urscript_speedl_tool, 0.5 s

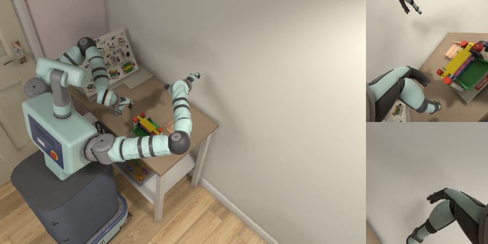R 144 1050 1090, 25 88 41, 46 -48 75, 81, tips 13 -10 103, 18 89 104, 3 90 105. L -190 1170 991, -3 100 6, -69 2 -72, 47, tips 13 -9 105, 20 -69 105, 6 -69 105. Base. Camera 1363, 7 78 62, 100 -9 0

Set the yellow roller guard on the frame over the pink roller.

speedl(in_tool([0.000, 0.000, 0.000, 0.00, 0.00, 0.00]), a=5) # right
rq_move(0) # right
set_thumb([0.000, 0.000, 0.000]) # right
set_index([0.000, 0.000, 0.000]) # right
set_middle([0.000, 0.000, 0.000]) # right
speedl(in_tool([-0.060, 0.042, -0.030, 0.00, 0.00, 0.00]), a=5) # left
rq_move(105) # left
set_thumb([0.000, 0.000, 0.000]) # left
set_index([0.000, 0.000, 0.000]) # left
set_middle([0.000, 0.000, 0.000]) # left
set_base([0.000, 0.000, 0.000])
